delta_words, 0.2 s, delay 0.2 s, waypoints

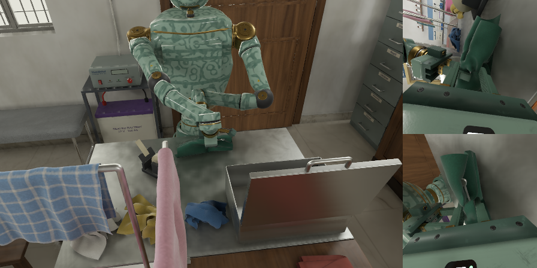R 16 717 922, 1 85 53, 4 53 -85, 24. L -18 701 958, 4 36 -93, -1 93 36, 45. Base. Camera 769, -2 59 81, 100 3 0

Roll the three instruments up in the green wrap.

R up 1 near 1 tipnear 12 close 10
